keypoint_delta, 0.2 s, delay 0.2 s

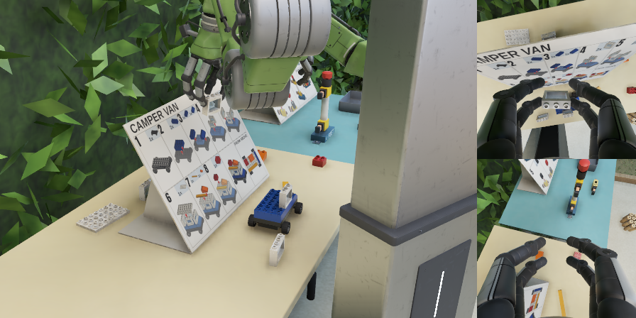R 147 370 1406, 10 82 56, 98 0 -18, 32, tips 18 -24 147, 18 24 147, -18 24 147, -18 -24 146. L -69 339 1123, -14 98 10, 61 0 79, 36, tips 18 26 146, 18 -26 146, -18 -29 147, -18 29 147. Base. Camera 629, 0 40 92, 100 0 0

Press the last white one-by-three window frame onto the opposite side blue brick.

R500499500t500500500i500500500m500500499r500500500 L564569480505501497513502482t500500500i500500500m500520494r500479494 B500500500
